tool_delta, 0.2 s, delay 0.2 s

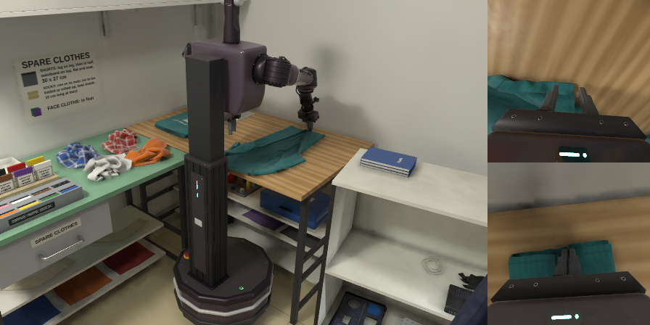R 399 825 2185, 24 93 29, 77 0 -64, 3. L -46 779 2003, 2 100 3, 34 -3 94, 40. Base. Camera 1661, 1 43 90, 100 -2 0

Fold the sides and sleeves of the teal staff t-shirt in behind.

R514541471500500500503 L499500500500500500500 B500500500
